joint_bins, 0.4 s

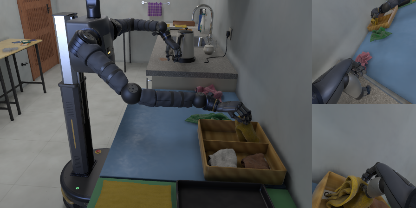R joints 53 24 -52 52 -32 -33 88, 828 -305 122, 68 -19 -71, 69 -18 70, 5, tips 12 39 123, 20 59 126, 4 60 126, -13 53 122, -28 54 109. L joints 57 84 -55 126 82 -58 12, 448 301 212, -1 0 -100, -86 51 1, 36, tips 14 -21 124, 21 -72 125, 4 -72 125, -13 -73 122, -28 -75 109. Torso joints 686. Base. Camera 558 -1333 670, -11 89 -43, 99 14 2

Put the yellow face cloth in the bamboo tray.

123 142 126 141 139 142 122 0 128 128 128 128 128 128 128 128 128 128 128 128 128 128 128 128 128 128 128 128 128 128 97 128 128 128 128 128 128 128 128 128 128 128 128 128 128 128 128 128 128 128
